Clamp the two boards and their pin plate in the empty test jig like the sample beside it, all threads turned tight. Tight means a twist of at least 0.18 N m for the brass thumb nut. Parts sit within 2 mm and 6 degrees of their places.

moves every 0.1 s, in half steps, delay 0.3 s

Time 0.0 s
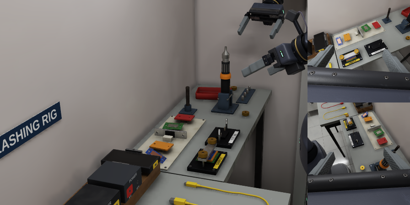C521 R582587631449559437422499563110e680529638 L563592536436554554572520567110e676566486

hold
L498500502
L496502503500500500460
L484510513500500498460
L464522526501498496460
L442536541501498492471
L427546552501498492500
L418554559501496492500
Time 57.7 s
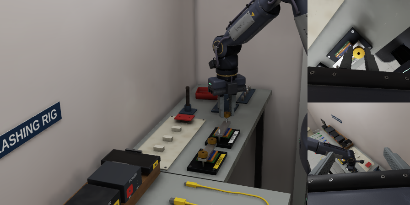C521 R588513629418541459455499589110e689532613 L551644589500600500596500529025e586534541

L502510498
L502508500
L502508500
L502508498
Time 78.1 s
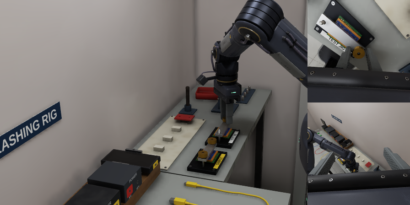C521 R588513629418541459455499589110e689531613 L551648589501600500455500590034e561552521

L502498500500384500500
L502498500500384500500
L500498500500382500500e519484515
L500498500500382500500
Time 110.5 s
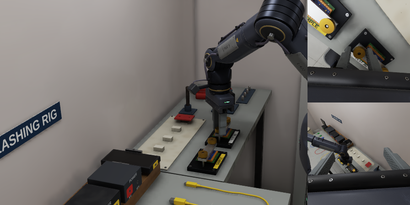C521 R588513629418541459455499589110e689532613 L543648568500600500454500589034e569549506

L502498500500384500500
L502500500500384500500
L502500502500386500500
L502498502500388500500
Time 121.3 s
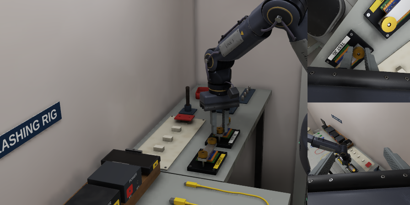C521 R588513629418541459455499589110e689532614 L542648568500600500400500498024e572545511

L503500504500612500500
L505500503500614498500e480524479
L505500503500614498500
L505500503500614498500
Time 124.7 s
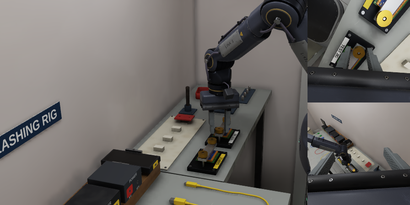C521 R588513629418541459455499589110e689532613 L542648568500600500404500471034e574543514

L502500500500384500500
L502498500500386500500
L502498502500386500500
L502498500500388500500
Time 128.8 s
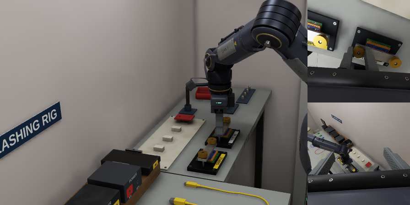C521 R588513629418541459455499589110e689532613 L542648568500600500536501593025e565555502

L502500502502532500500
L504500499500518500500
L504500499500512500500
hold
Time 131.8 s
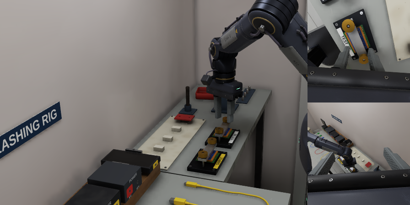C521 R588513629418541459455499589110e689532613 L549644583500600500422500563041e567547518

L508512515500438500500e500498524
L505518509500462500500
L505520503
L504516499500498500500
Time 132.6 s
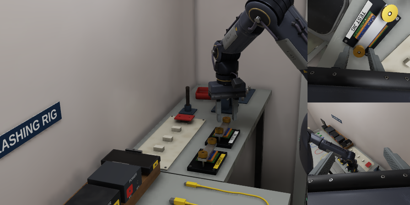C521 R588513629418541459455499589110e689532613 L552648589501600500401501488041e567546526

hold
hold
hold
L502498500500500500476
hold
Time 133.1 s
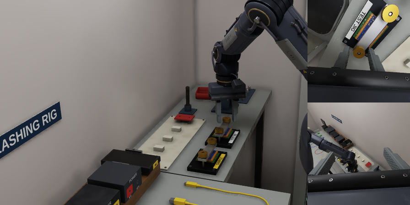C521 R588513629418541459455499589110e689532613 L551649589501600500401501489041e567546526

hold
hold
hold
hold
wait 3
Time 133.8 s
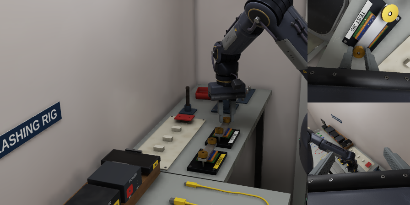C521 R588513629418541459455499589110e689532613 L551649589500600500401500489025e567546526

hold
L502498500500520500500
L502498500500544500500
L502498500500562500500
L502498500500576500500
L502498500500582500490
L502498500500582500500
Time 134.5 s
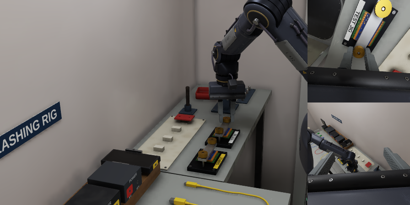C521 R588513629418541459455499589110e689532613 L551649589500600500401500517025e565547525

L502498500502582500500e481520483
L502498500502584500500
L502498500500582500500
L500498500500584502500
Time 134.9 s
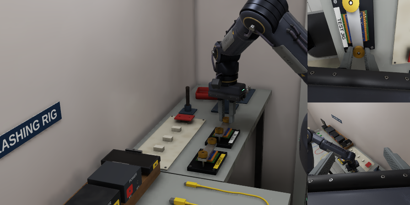C521 R588513629418541459455499589110e689532613 L551649589500600500429500571025e562551522

L500498500500584500500
L502498500500582500500
L500500500500570500500
L502500502500556500500
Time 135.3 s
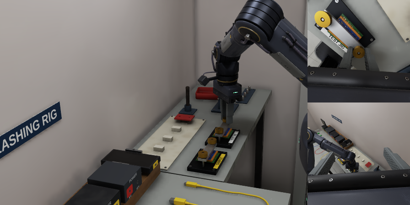C521 R588513629418541459455499589110e689532613 L552648589500600500483501599026e559554520

L502500502502540500500e491516491
L502500502502524500500
L502500502500514500500
L502500502500508500500
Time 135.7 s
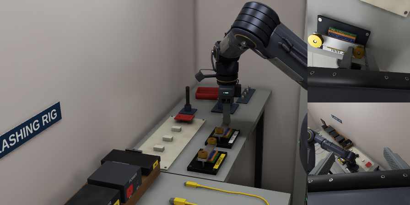C521 R588513629418541459455499589110e689532613 L551648589500600500525500597025e557557518

hold
hold
L502500502500510500500
L502500502500518500500
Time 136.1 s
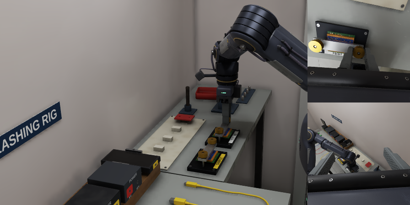C521 R588513629418541459455499589110e689532614 L551648589500600499532500595025e556558518

L502500502502522500500
L502500502502520500500
L502500502500512500500
hold
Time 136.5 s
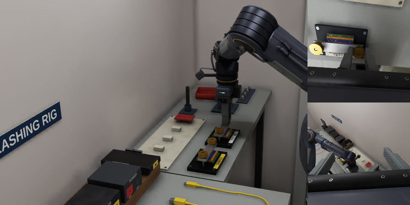C521 R588513629418541459455499589110e689532614 L551648589500600500542500591025e556559517

hold
L502498500
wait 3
L502498500500500500513
hold
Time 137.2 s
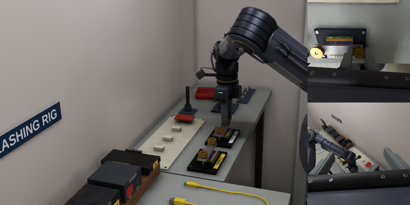C521 R588513629418541459455499589110e689532614 L551648589500600499547500588024e555559517

hold
hold
hold
hold
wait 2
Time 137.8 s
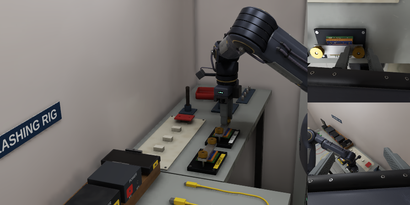C521 R588513629418541459455499589110e689532614 L551648589501600499547500588037e555559517

L502498500
L502494500
L502486500
L502478500502498502540
L506470497503496506540
L507466495504492512540
L513462490509482521540
L518462483513474530540
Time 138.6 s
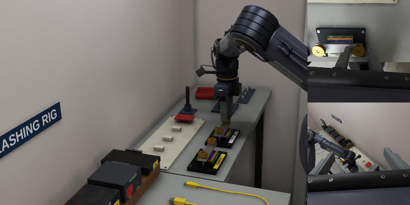C521 R588513629418541459455499589110e689532614 L551645589500600500546500589037e558556516

L521462477514468540532
L522462474513466545500
L524460472509464547500
L522460470505464546500
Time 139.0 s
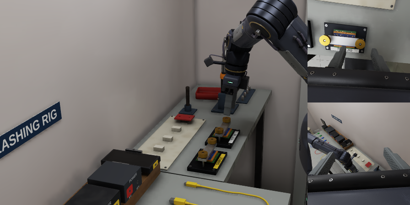C521 R588513629418541459455499589110e689532614 L554637586481598506532500595070e573544512

L521460468503462546500
L523460468501464546500
L520462473498468541500
L517470477497474533500
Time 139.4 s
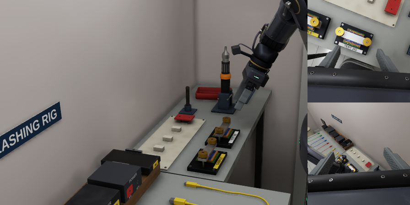C521 R588513629418541459455499589110e689532614 L559629580447585502505501600080e587535514

L512482484497482521500
L507490493498492510500
hold
hold
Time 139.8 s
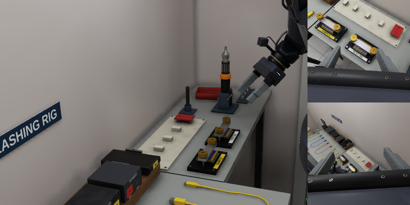C521 R588513629418541459455499589110e689532614 L563621574426566488484500599080e584535524

L500500498
hold
hold
hold
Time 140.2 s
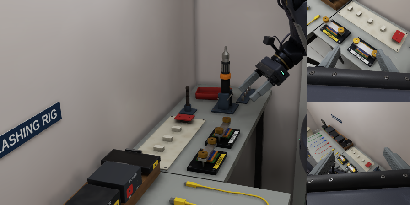C521 R588513629418541459455499589110e689532614 L563621574425564486482500598080e584535525

hold
hold
hold
hold
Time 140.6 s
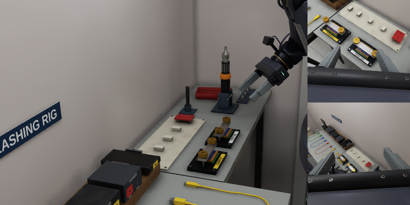C521 R588513629418541459455499589110e689532614 L563621574425564486482500598080e584535525

hold
hold
hold
hold
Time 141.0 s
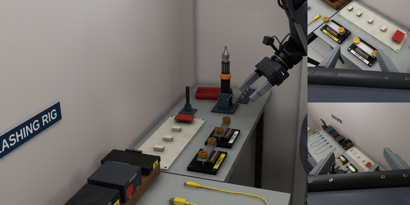C521 R588513629418541459455499589110e689532614 L563621574425564486482500598080e584535525

done
